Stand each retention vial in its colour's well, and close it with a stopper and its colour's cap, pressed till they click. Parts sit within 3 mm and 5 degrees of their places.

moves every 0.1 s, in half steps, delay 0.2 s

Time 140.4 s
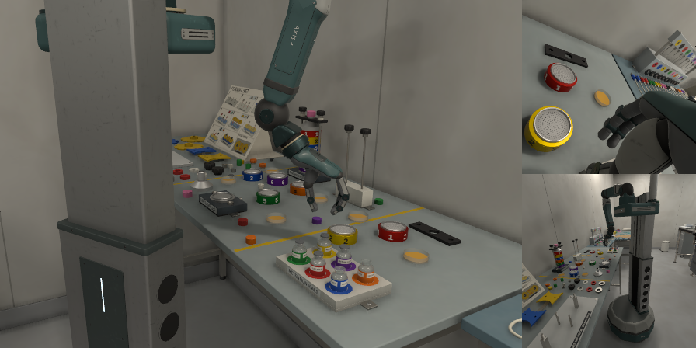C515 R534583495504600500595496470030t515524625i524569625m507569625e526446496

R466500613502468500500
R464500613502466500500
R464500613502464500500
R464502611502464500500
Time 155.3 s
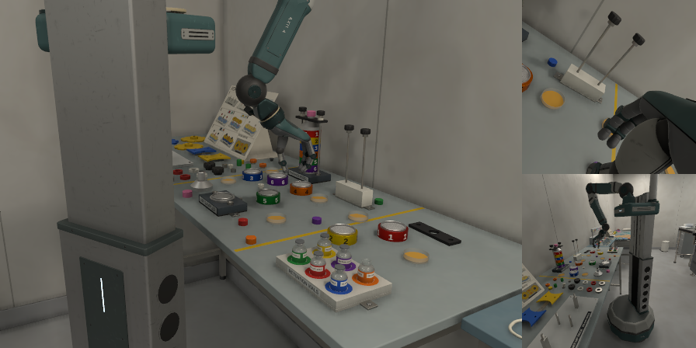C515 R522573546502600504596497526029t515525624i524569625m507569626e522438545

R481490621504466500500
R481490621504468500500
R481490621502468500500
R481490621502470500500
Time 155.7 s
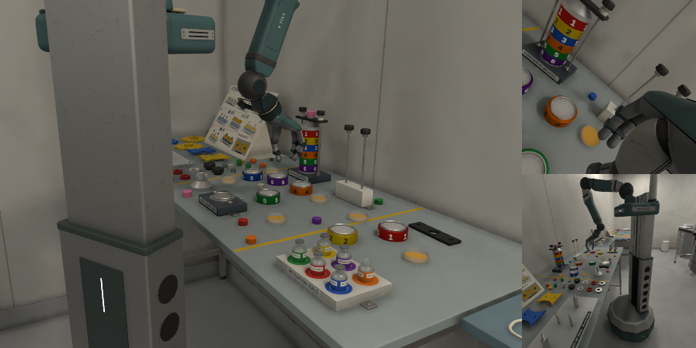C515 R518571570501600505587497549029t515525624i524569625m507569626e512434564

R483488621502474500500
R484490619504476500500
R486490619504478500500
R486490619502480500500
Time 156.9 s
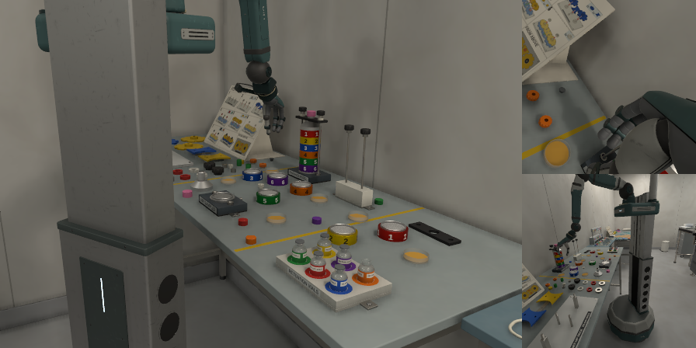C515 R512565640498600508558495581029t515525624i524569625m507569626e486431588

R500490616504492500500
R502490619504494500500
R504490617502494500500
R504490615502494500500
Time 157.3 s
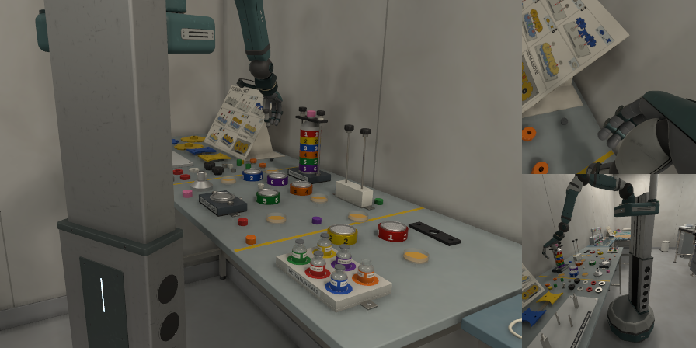C515 R512563664497600508552495585029t515525624i524569625m507569626e481438592

R504492597502496500500
R504492573504496500500
R503496540
hold
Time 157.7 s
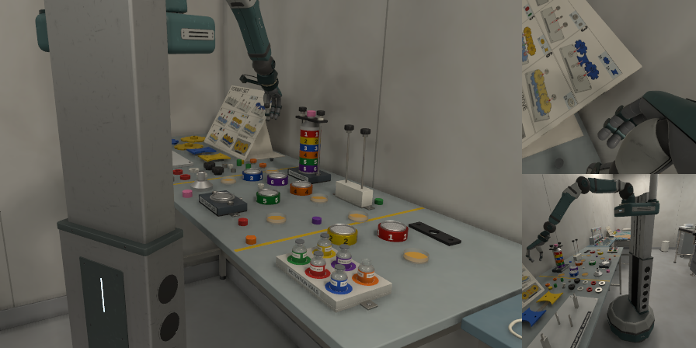C515 R512561689495600509549495587029t515525624i524569625m507569626e477455596

hold
R500500498500500500500
hold
hold
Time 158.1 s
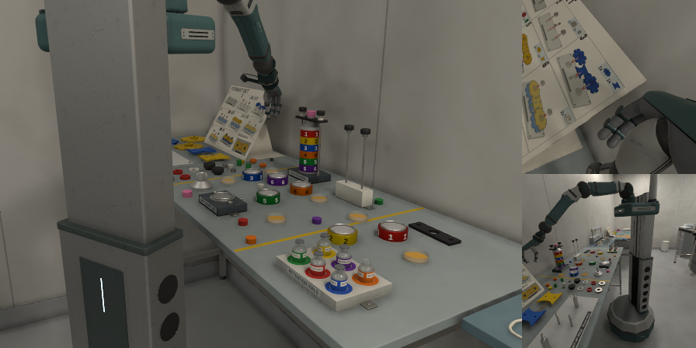C515 R513561692496599509548494587029t515525624i524569625m507569626e477457596

hold
R500506500e500506500
R500518500e500520500
R500534500e500534500
R500546500e500546500
R500556498e500556500
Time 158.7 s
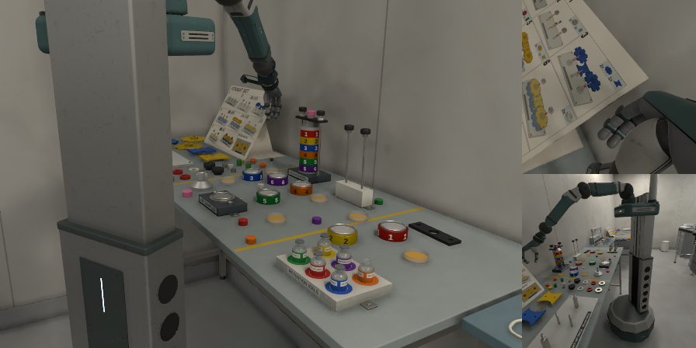C515 R512563692496599509548494587029t515525624i524569625m507569626e477461596

R500550500e500550500
R502546500e500548500
R502546500e500548500
R500546500e500546500
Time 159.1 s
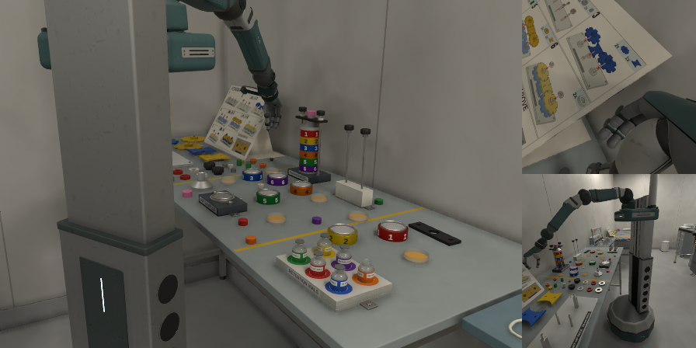C515 R512573692496599509548494587029t515525624i524569625m507569626e477469596

R500546500e500544500
R500544500e500544500
R500546500e500546500
R500544500e500544500
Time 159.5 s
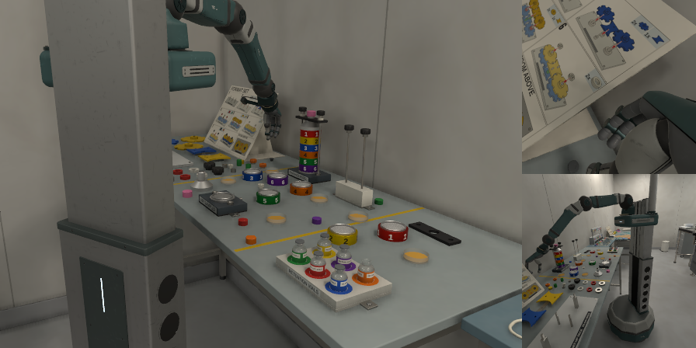C515 R513584692496599509548494587029t515525624i524569625m507569626e477481596

R500542500e500542500
R500532500e500530502
R500518500e500518500
hold
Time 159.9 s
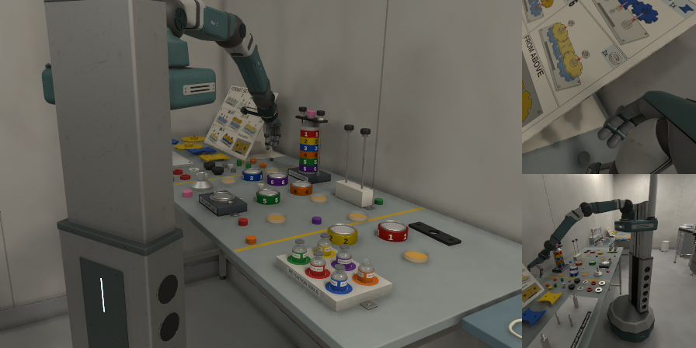C515 R513593692496599509548494587029t515525624i524569625m507569626e477489596

hold
R500502498
hold
hold
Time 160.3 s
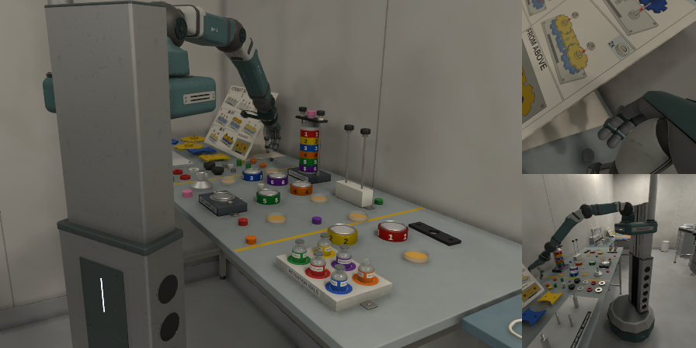C515 R513594692496599510548494587029t515525624i524569625m507569626e477490596

R505524512498496498500t500503500i500499500m500498500
R508546523494494497500t500507499i499497500m500496499
R506556519t500502500i500499500m500498500
R503542508498498498500t500505499i500497500m500497499
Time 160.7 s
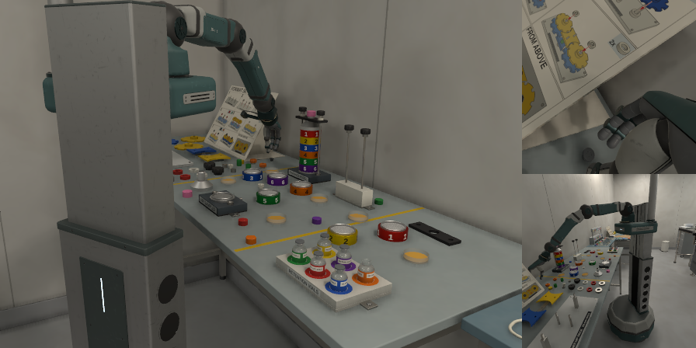C515 R513597694497600508547494588027t515526624i524568625m506568626e477499595

R502524502500498498500t500501500i500499500m500499500
R500508500t500499500i500499500
hold
Rt500503500i500495500m500496500
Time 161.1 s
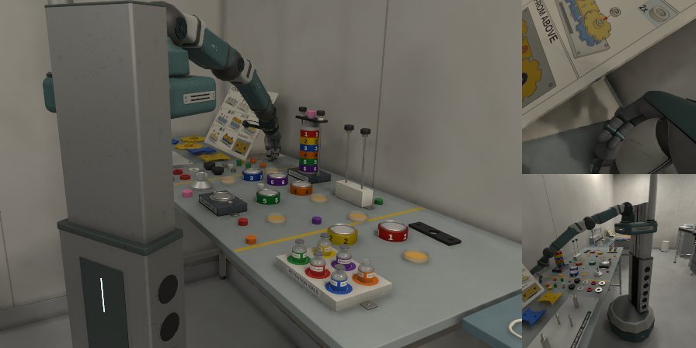C515 R514604695497600506545496589020t515530624i524566625m506565625e475512593

hold
Ri500495500m500495500
Rt500503500i500495500m500495500
Rt500498500i500499500m500495500
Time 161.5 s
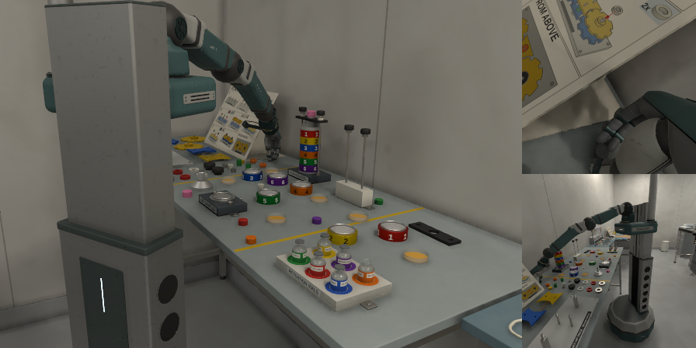C515 R514604695497600506545496589015t515532624i524562625m506562625e476511593

Rt500501500i500499500m500500499
Rt500506499i499498499m500499499
Rt501511497i499496498m500498498
Rt501507498m500498499
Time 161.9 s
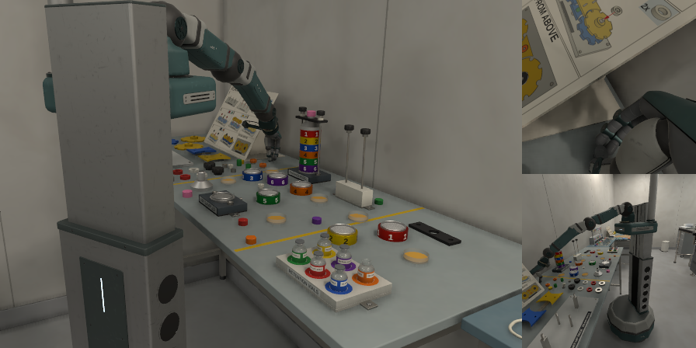C515 R514604695497600506545496589014t515531624i524560626m507559625e476511593

Rt501507498i500495499m500497499
hold
hold
Rm499496499
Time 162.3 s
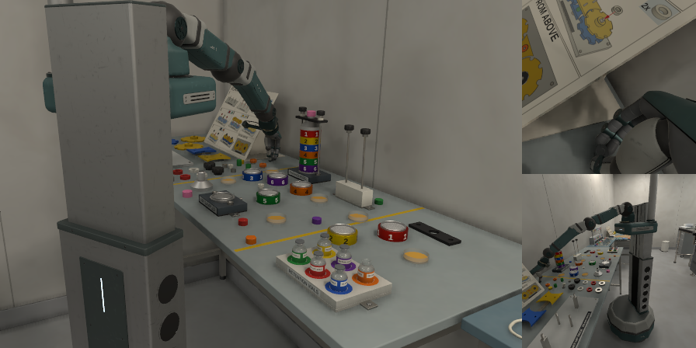C515 R514604695497600506545496589012t515533624i524560625m507560625e476511593

R500496500t501508498
R500472500
R500442498
R502416482500502500500i498495498
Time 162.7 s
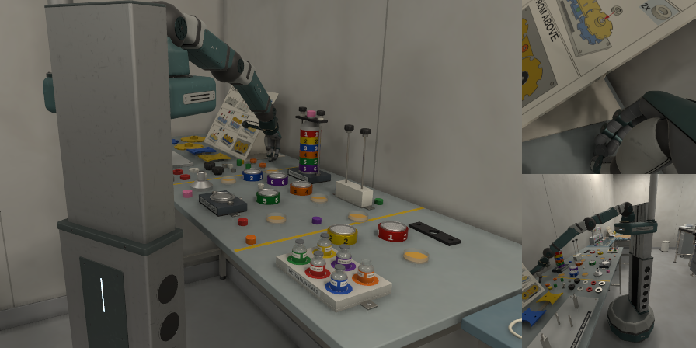C515 R514604695497600506545496589011t515533624i524559626m506559625e476508594

R500410458t501509497
R498424428498504500500t501510497m500496498
R498452403498506502500
R498478389498508502500i499494498
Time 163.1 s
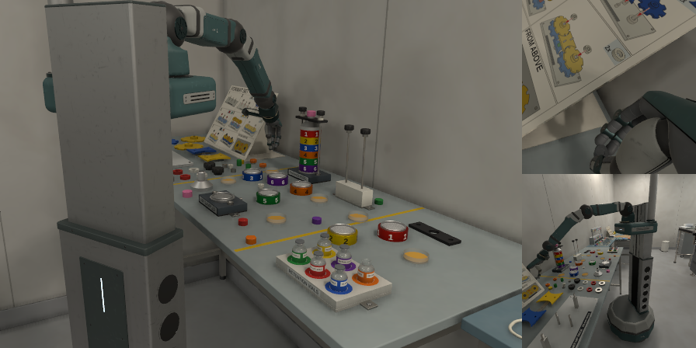C515 R514588690498600507546495589011t515533624i524559625m506559625e478478595

R500494386498508500500
R502502384498508500500
R502502384498510500500
R504502382498512502500
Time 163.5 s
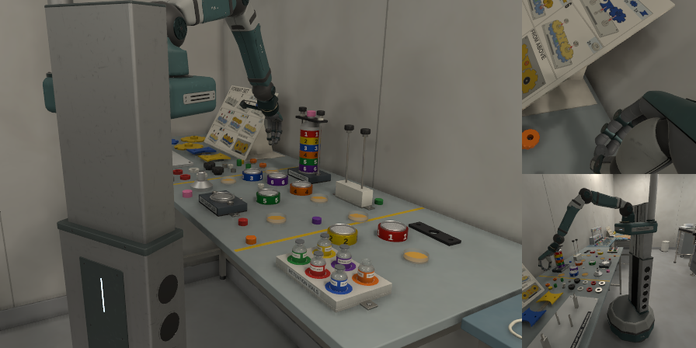C515 R513583668498600507550495586011t515533624i524559625m506559625e480460589

R506502384498512502500
R510502384498512500500
R512500385500514500500
R512502383500516500500
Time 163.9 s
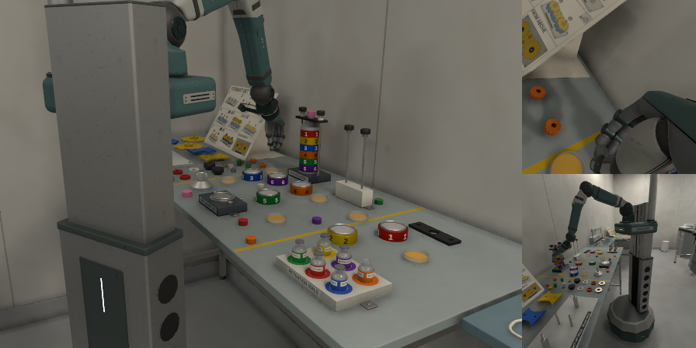C515 R514583647498600507556496582011t515533624i524559625m506559625e483453585

R512502385498516500500
R514500385498516500500
R516500385498520500500
R518500385500522500500
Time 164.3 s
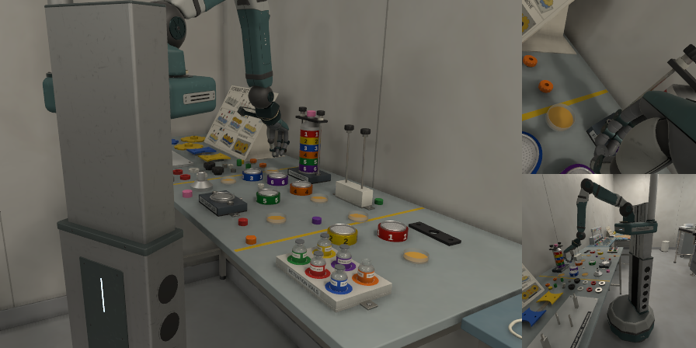C515 R516583624499600507565495576011t515533624i524559625m506559625e488447578

R520502385498522500500
R520502385498524500500t500509497
R522502383498526500500
R522500383500528500500
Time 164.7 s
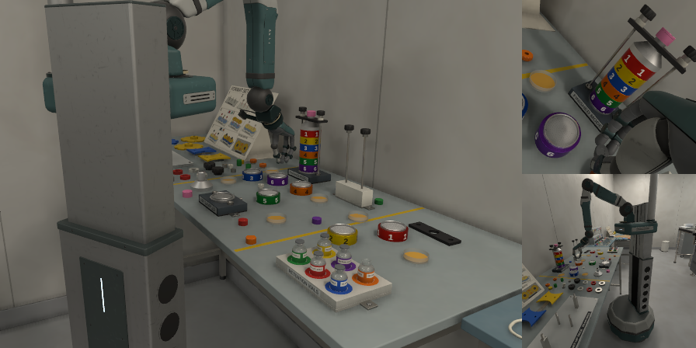C515 R519583597500600507576495564011t515533624i524559625m506559625e497444567

R524500384498530500500
R524500384498530500500
R524500384498532500500
R524500384500534500500
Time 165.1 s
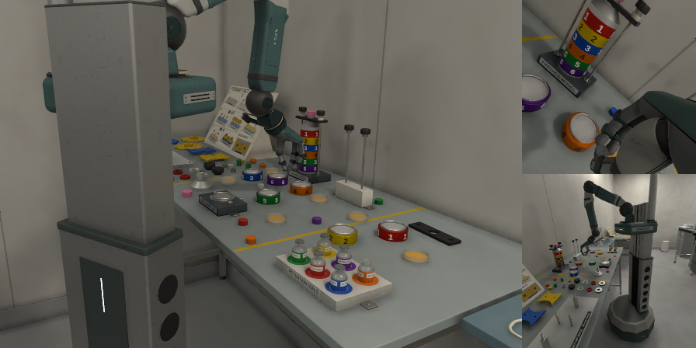C515 R524583574501600507588496548011t515533624i524559625m506559625e506444555

R524502384500536500500
R524502382498536500500
R522500381498536500500
R522500381498536500500
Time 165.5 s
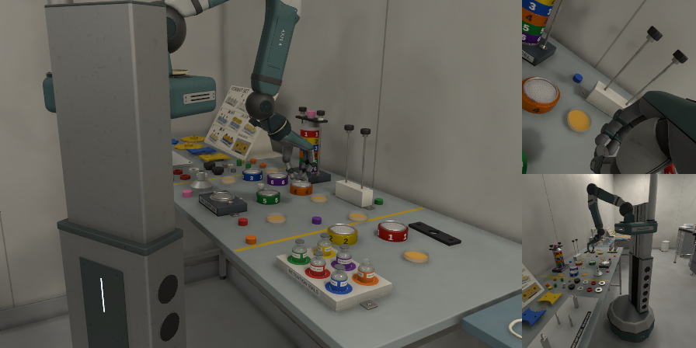C515 R528583551503600507597496525011t515533624i524559625m506559625e514445539

R522500381498536500500
R524500384498536500500
R524500382500536500500
R522500381500536500500
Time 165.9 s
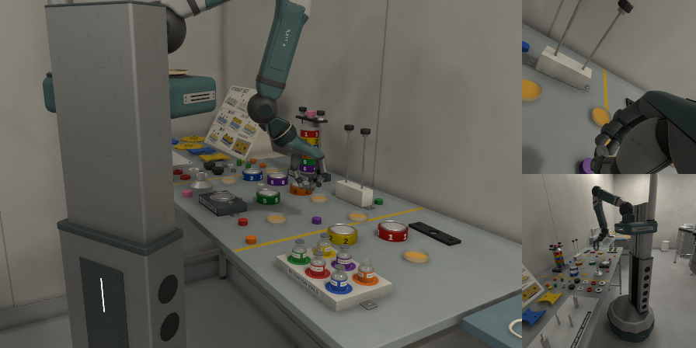C515 R532583528504600506600496500011t515533624i524559625m506559625e517445520

R522500381498534500500
R522500381498532500500
R522500381498532500500
R520500381500530500500
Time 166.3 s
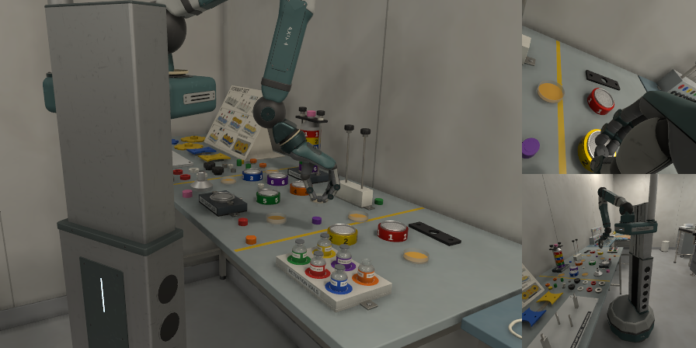C515 R537583505505600505597496475011t515533624i524559625m506559625e515444502

R520498383498528500500
R520498383498526500500
R520500383498526500500
R520500381500524500500
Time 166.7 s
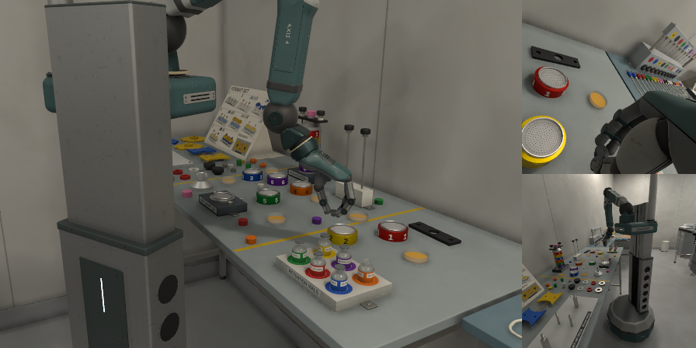C515 R542583482506600503589496456011t515533624i524559625m506559625e510444488

R520500383500522500500
R518504387498520500500
R517512397498518500500
R513518423498512500500
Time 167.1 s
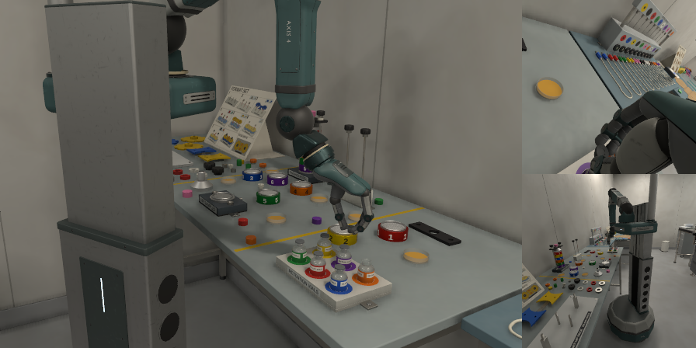C515 R546583461506600503582496443011t515533624i524559625m506559625e507445480

R506522452498508500500
R500516478
hold
R500500498
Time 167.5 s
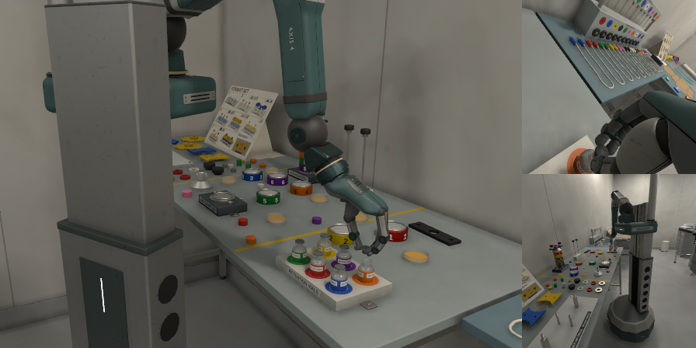C515 R549587445506600502576496435011t515533624i524559625m506559625e505451472

R500500500500500500500
hold
R502510500
R504516500t500507498i499496499m500497499
R504514500t500502500i500499500m500499500
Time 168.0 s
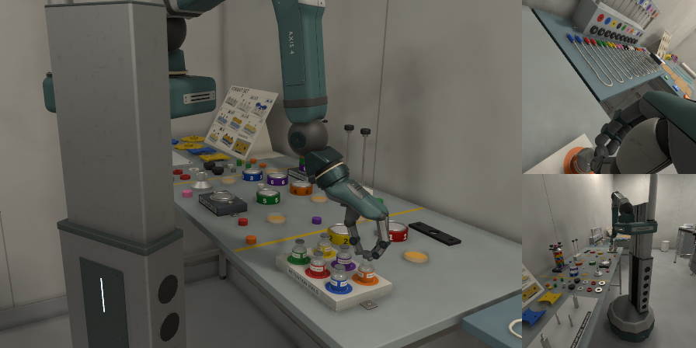C515 R549588444506600501576496435011t515533624i524559625m506559625e505451471

Rt500499500i500501500m500501500
Rt500497500i500503500m500503500
Rt500497500i500504500m500504500
Rt500497500
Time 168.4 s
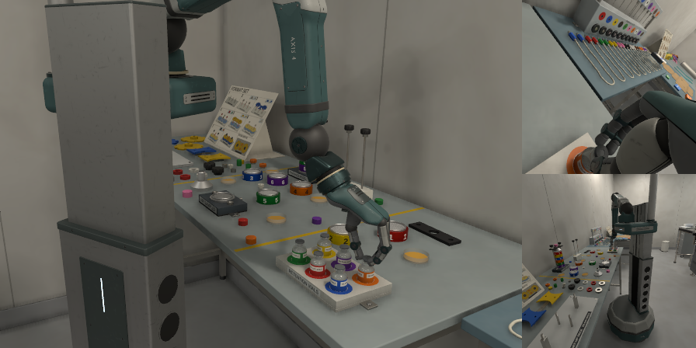C515 R549590444507600501576496435014t515531624i524560626m506560625e506453471

Rt500499500i500503500m500503500
Rt501499500m500502500
Rm500502500
Ri500501500
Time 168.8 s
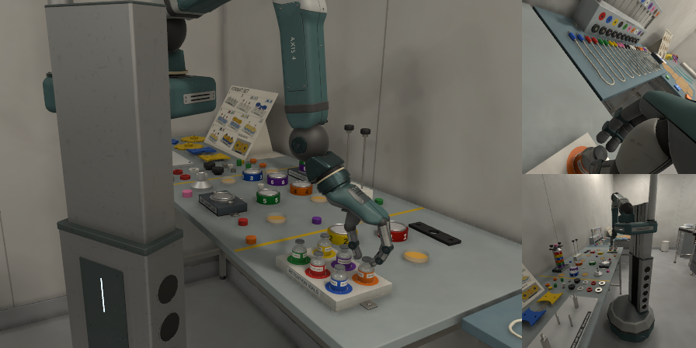C515 R549590444507600501576496435021t515529624i524565626m506564625e506453471

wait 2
R502482498500498502500
R506468495498496504500
R517474487497492508500
R526494482497488512500
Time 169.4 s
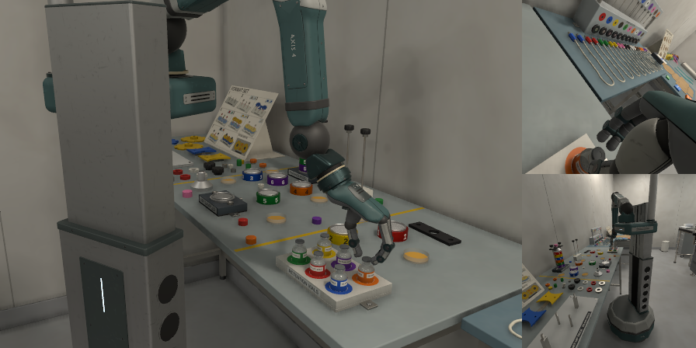C515 R550587444505600501577496436022t515528624i524566626m506566625e505450472

R521510486
R508520495500496504500
R500522500
R500522500
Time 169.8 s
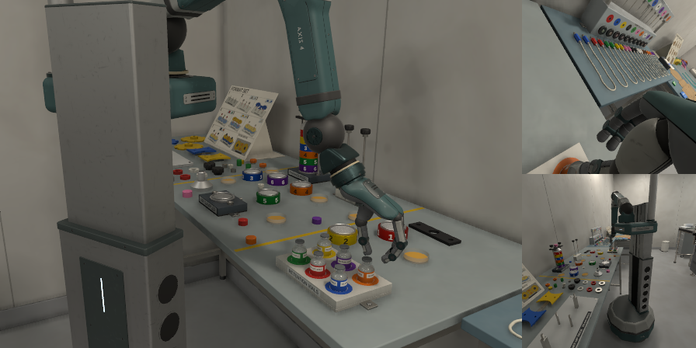C515 R553588441500600500580500441022t515528624i524566626m506566625e506452472

R500526500
R500532500t500499501
R498534500
hold
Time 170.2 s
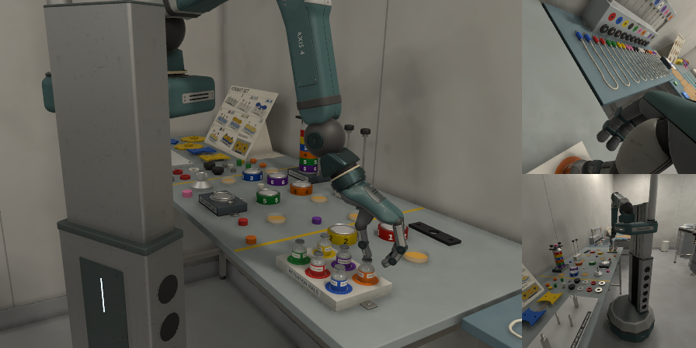C515 R554589441500600500581501441023t515528623i524566626m506566625e506453471

R498534500
hold
R498530500t501499502
R498508502
R495484510t501492502i500506500m500506500
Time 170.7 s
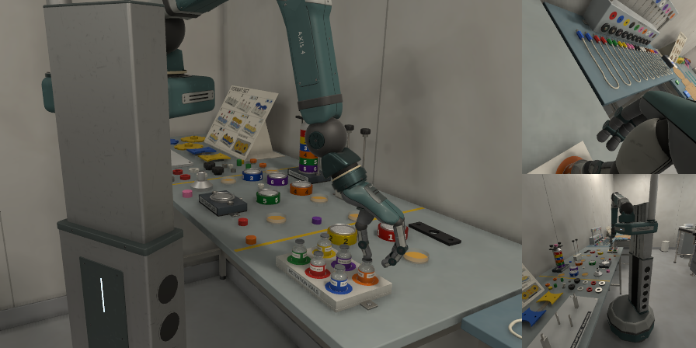C515 R554589441499600501581502441022t514528623i524566626m506566625e506453472

R488470543496494496500t502489502
R481464579496488496500t501493500i500505500
R477478600498484498500t500498499
R479492605500482500500t499501499
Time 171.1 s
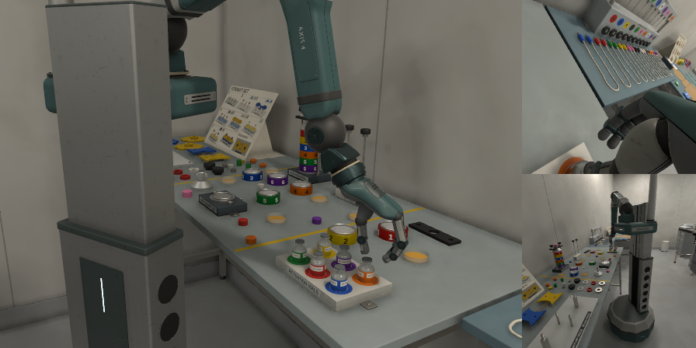C515 R552585447500600500582500443035t516521626i524571626m506571625e505447476

R481500605500480502500
R479500607500480500500
R478500611500478500500
R478500611502478500500
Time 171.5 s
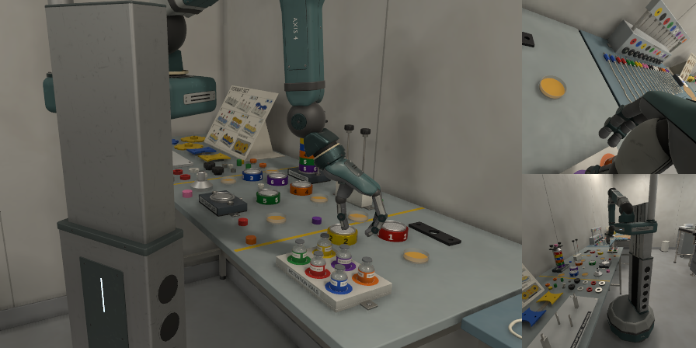C515 R548583465500600499588500453036t515521625i524572626m506572625e508444483

R480502609502476502500
R480502609502474500500
R478500611500472500500
R478500611500472500500
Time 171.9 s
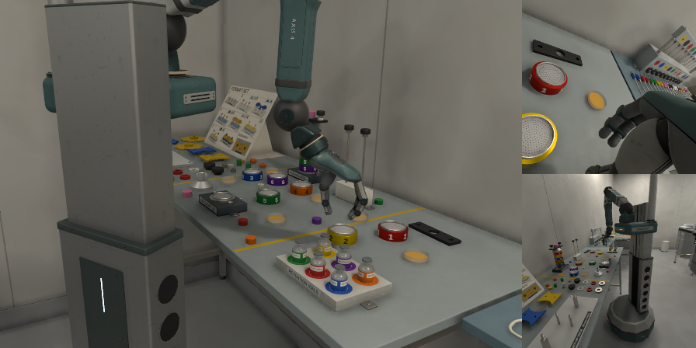C515 R543583487500600500595500468035t515521625i524572626m506572625e512442494

R480502609502470500500
R480508609502470500500
R479524605502470500500
R482540595502472500500
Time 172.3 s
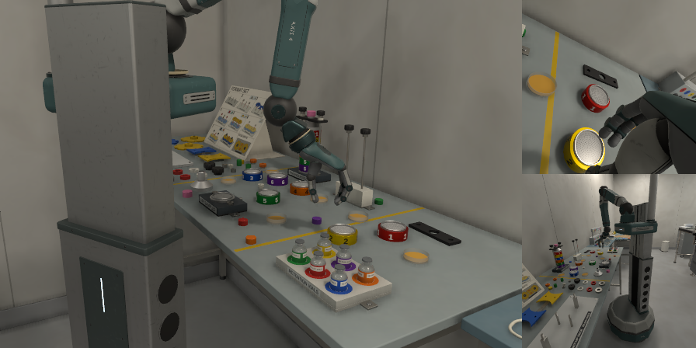C515 R538583511500600499600500490035t515521625i524572626m506572625e516443512

R488550567502480500500
R495548536502490500500
R497532516
hold
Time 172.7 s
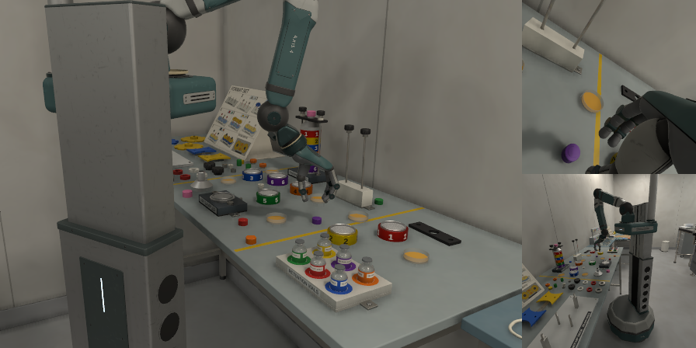C515 R535591527500600499600500507035t515521625i524572626m506572625e521453523

R498502502
hold
R500504500t500502500i500499500
R510522505500498500500t501506499i500497500m500498500
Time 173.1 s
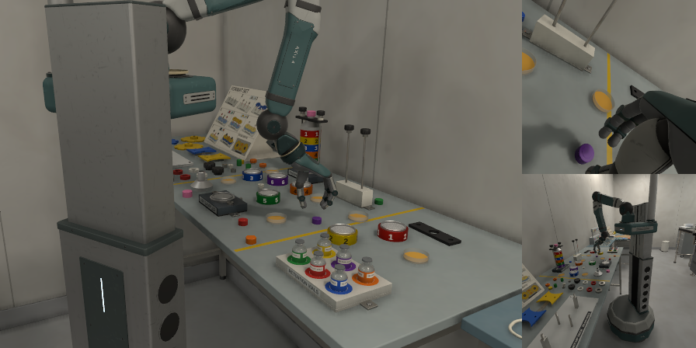C515 R535594528500600500600500507035t515521625i524572626m506572625e522455523

R517544508t500503500m500497500
R515550507500498500500t500505499
R506542503t500499500
R500524500t500499500
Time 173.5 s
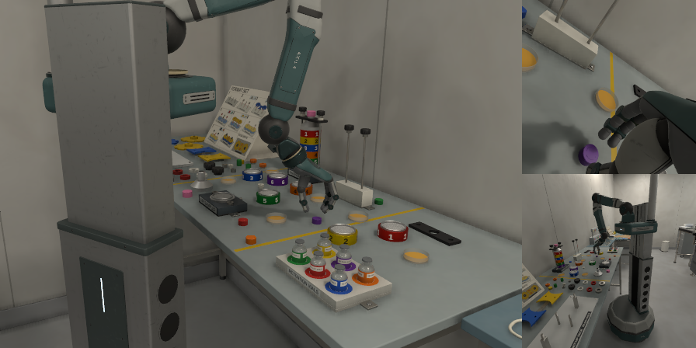C515 R537600529500600500600500508029t515525624i524569626m506569625e524462524

R500508500
hold
Rt500505500i500494500m500495500
hold
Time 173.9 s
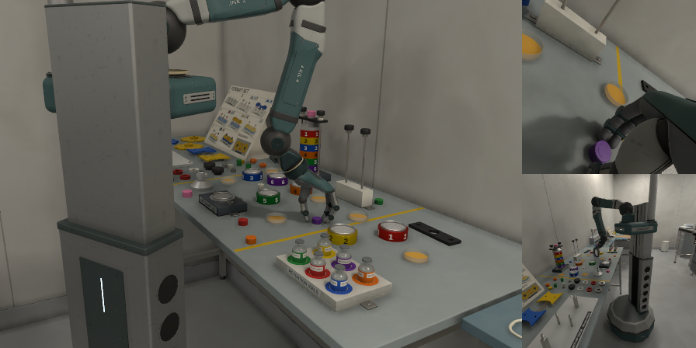C515 R537604529500600500600500508029t515525624i524569626m506569625e525465525

Ri500494500m500495500
Rt500504500i500494500m500495500
Rt500499500i500499500m500495500
Rt500504499i500498499m500499499
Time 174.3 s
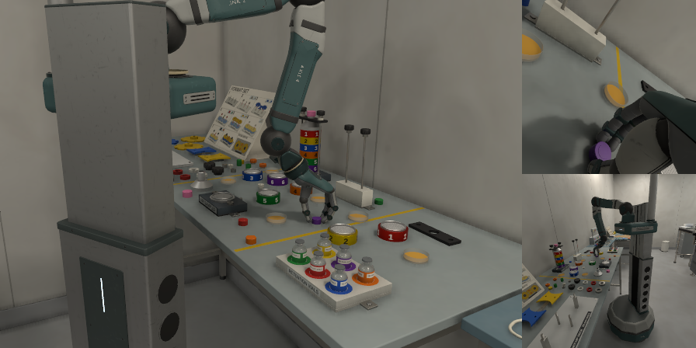C515 R537604529500600500600500508020t515528625i524564626m506564625e525465524

Rt501509497i499497498m500499498
hold
Rt501508498i499496499m500497499
hold
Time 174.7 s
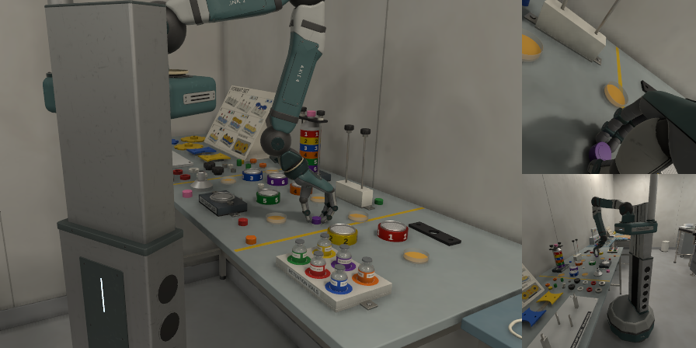C515 R537604529500600500600500508018t515530624i524563625m506563625e525465524

Rm500496499
hold
hold
R500474500t500508499i499495499
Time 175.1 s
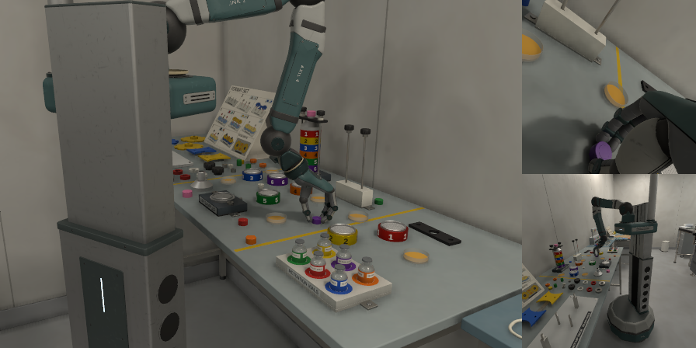C515 R537604529500600500600500508018t515529624i524563625m506563625e525465524

R500444498
R501420486500504500500t501509498
R501412470500510500500
R503424440500518500500t501510497m500496498
